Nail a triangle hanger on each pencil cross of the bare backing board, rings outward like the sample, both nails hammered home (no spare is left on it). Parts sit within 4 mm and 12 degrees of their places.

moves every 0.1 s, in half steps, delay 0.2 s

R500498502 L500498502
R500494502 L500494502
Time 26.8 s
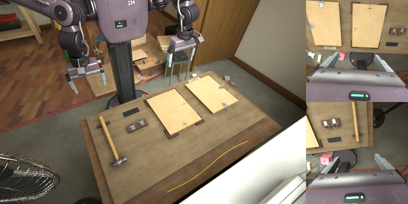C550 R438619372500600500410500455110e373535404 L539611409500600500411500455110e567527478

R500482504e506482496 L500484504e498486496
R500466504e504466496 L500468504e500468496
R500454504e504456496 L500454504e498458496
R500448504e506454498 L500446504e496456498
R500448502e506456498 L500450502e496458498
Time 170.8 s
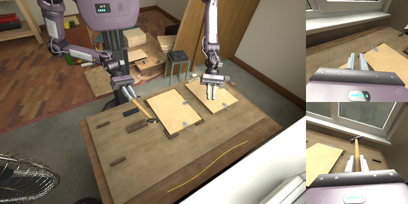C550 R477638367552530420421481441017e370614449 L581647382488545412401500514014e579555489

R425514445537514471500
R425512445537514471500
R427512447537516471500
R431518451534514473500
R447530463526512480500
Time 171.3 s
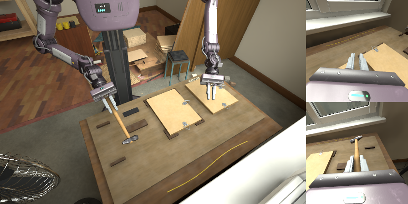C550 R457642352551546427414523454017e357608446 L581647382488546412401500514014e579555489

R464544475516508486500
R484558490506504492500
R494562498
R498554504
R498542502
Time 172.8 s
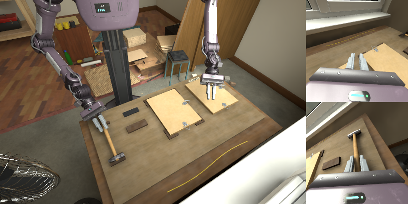C550 R449665346553551432416539462028e359609444 L581647382488545412401500514014e579555489

hold
hold
hold
hold
R494488498494496498500
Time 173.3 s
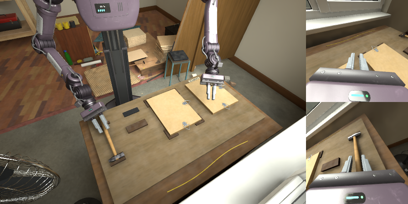C550 R449665346552551432415538464028e359609444 L581647382488545412401500514014e579555489

R492478496488494494500
R492474496488494494500
R494476496488494494500
R496484498
R496494500498498498500
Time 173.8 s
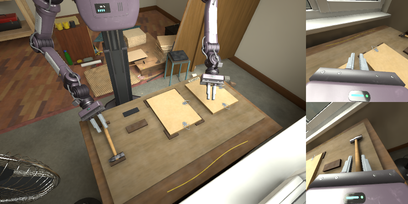C550 R448660344557544430418538457028e356607444 L581647382488545412401500514014e579555489

hold
R498500502
hold
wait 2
R498504504500500500497
R496508508502500502500
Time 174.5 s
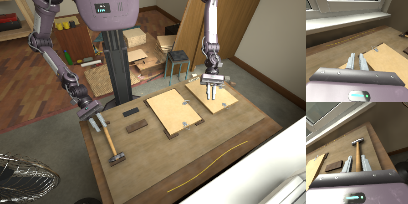C550 R448659344558542430419538455028e356607444 L581647382488545412401500514014e579555489

R496514514504502502500
R496518518506502502500
R500520518504500502500
R502520514502500502500
R502520508
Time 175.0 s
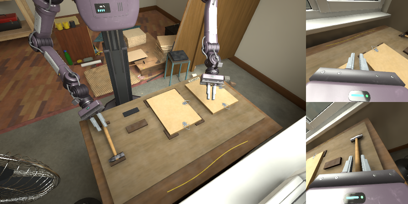C550 R448664348557546432418538457025e356607446 L581647382488545412401500514014e579555489

R504518506
R504514504
R502510504
R500506504
R500504502
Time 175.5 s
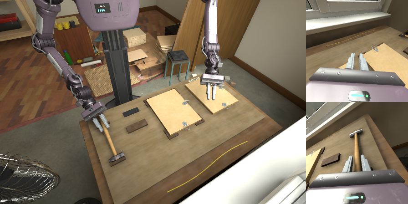C550 R449668349557546432418538458025e359609447 L581647382488546412401500514014e579555489

hold
hold
R498500502500500500495
hold
R498500502500500500495
R498500502500500500495
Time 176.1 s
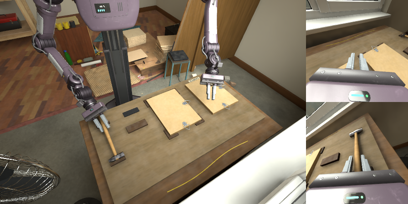C550 R449669349556546431418538458025e359609447 L581647382488545412401500514014e579555489

R498498500
R498498500500500500495
hold
R498498500500500498495
R498498500500500498504
R498498500500500500500
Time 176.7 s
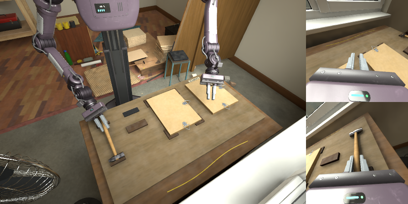C550 R449669349557546432418538458018e359609447 L581647382488545412401500514014e579555489

hold
R498498502
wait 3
R498494502
R498486502
R498476502
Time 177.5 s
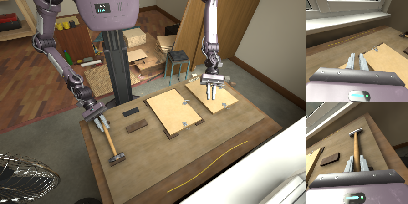C550 R449669349556546432418538458018e359609447 L581647382488545412401500514014e579555489

R498466500
R498454500e482488494
R498442502
R500434504496500500500
R508430508492498502500
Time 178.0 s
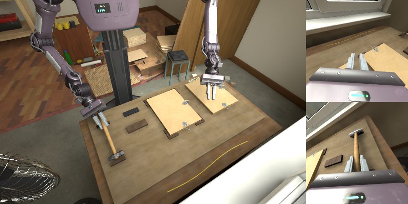C550 R449660349556547432417538458018e355606446 L581647382488545412401500514014e579555489

R528440520482496508500
R547456537470494515500
R563470551462492521500
R573474557458490525500
R575476559456490527500
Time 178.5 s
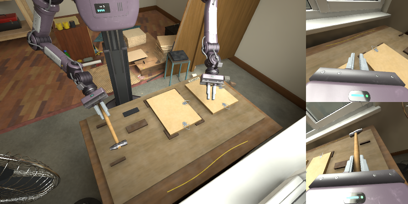C550 R459645357554540426416519449018e357608450 L581647382488546412401500514014e579555489

R575478557456490525500
R575478559458488525500
R575476559458490527500
R575476559456490527500
R575476561456490527500
